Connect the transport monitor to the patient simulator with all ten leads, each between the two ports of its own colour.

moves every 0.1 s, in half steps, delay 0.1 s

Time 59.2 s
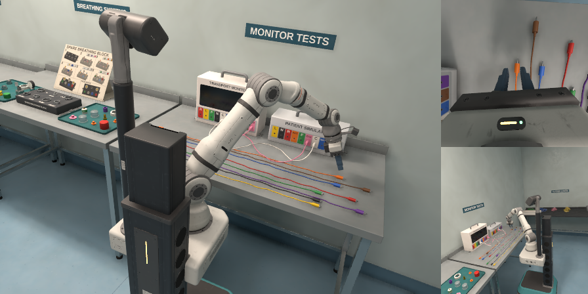C528 R641671542540591487470500405025e542582509

R501516496500512500500
R499508498
R500502500500502500500
hold
R500498500
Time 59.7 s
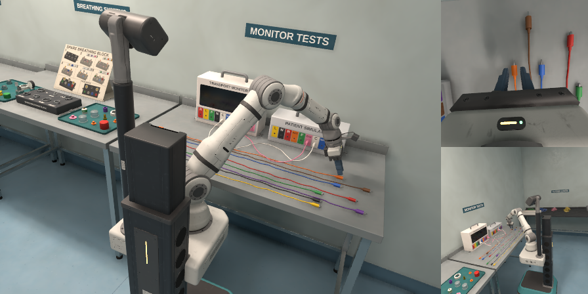C528 R641675540539591483460500408025e544584510

R500506500
R498522501500504500500
R499532503
R501528502
R500520500
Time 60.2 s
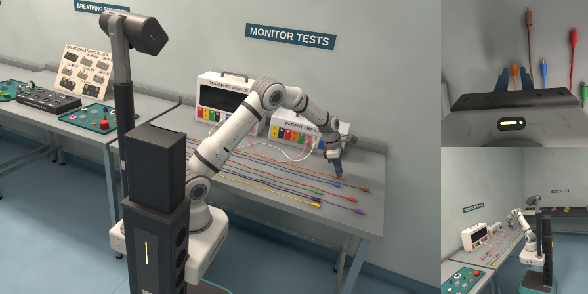C528 R641679541538591482458500409025e546585511

R499512498
hold
R500502500
R500502500500500500475
hold
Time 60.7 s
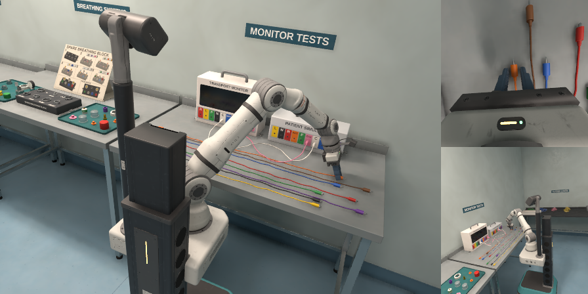C528 R641682541538591482458500409025e546586512

hold
hold
hold
hold
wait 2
R498486501500490500500
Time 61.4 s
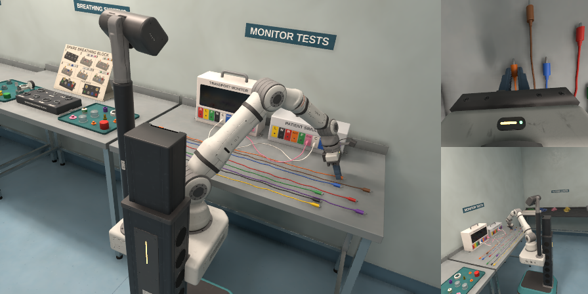C528 R641682541538591483458500409013e546586512

R496468506500480500500
R487452513500470500500
R477448520500464500500
R468450530500462500500
R459456537500462500500
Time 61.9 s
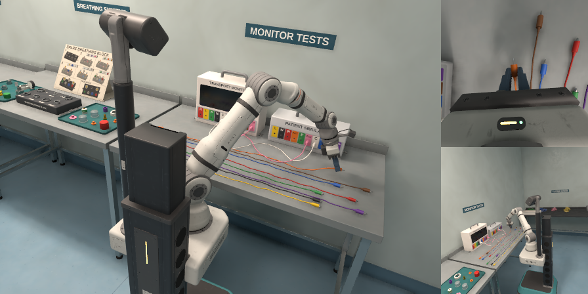C528 R637672544542591492482500402013e541581509

R454464540501462502500
R451470542501462502500
R450476546500464500500
R449482549500464500500
R447488549501462502500
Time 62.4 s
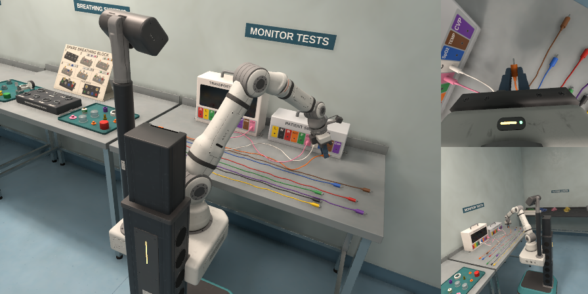C528 R624664556542590507517499401013e530573506

R447490551501462502500
R450494552500462500500
R450498554500462500500
R451502556503462501500
R454504557503462501500
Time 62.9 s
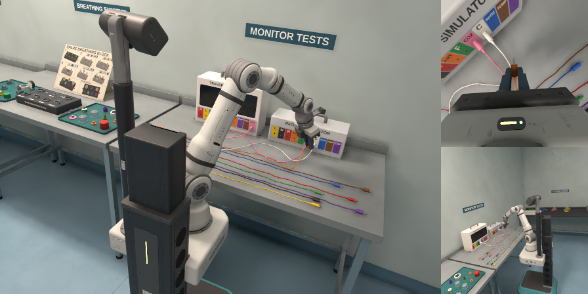C528 R610662570537591521551499414013e523570507

R456508559500462500500
R461512559500462500500
R466518562501462502500
R472522562501462502500
R481524559500464500500
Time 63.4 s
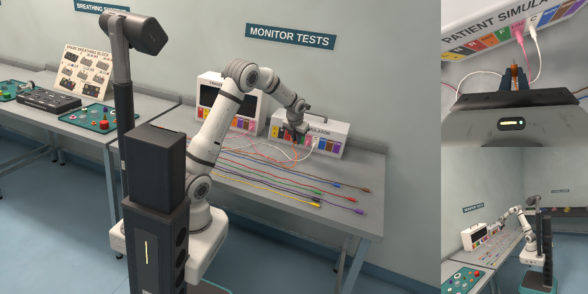C528 R599666586526591532578500437013e522571511

R492524553502468499500
R501522542502476499500
R505518528500482500500
R502508514
R501502504
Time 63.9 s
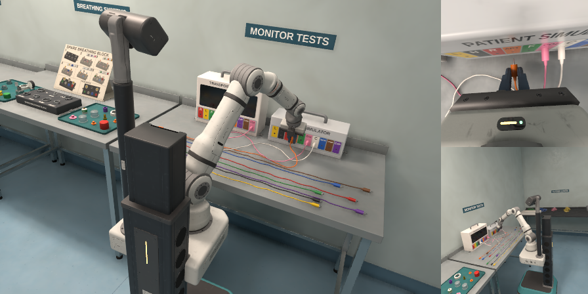C528 R598671598518591538591500457013e527577518

hold
hold
R504500507
R506500513
R507500515
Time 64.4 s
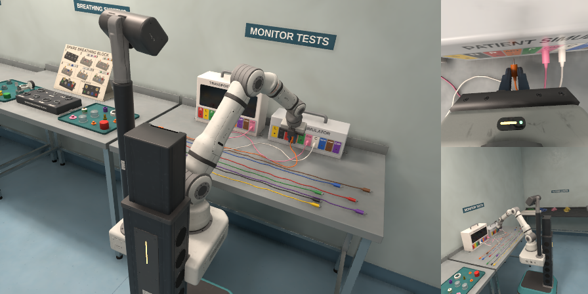C528 R599671599518591538590500457013e528577519

R506498513
R506498513
R506500513
R507500515
R508500518
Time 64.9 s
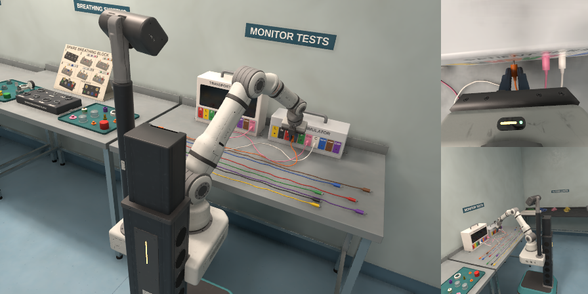C528 R600671602518591537590500457013e530579521

R508500518
R510500524
hold
R507500515
R503500509
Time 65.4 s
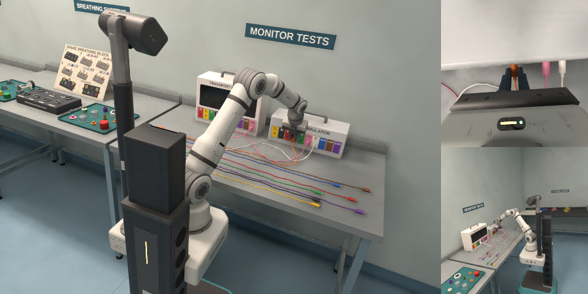C528 R601671604517592536590500457013e531581523

R501500502
R500500500
hold
hold
R500500500500500500512
hold
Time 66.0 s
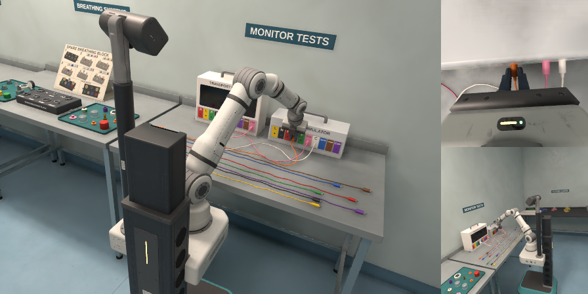C528 R601671604518591538590500457013e530580522

hold
hold
hold
hold
R499488496
R494470489
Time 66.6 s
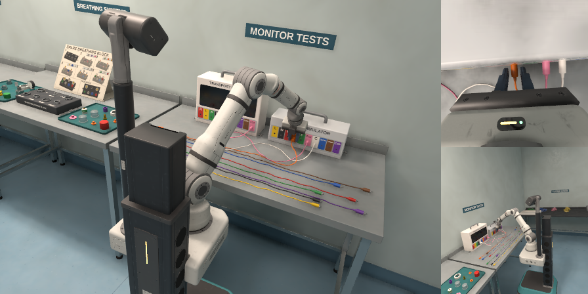C528 R601671604518591538590500457025e530580522

R479458486500496500500
R453456486500488500500
R426464493500480500500
R406472502500476500500
R396482509500472500500
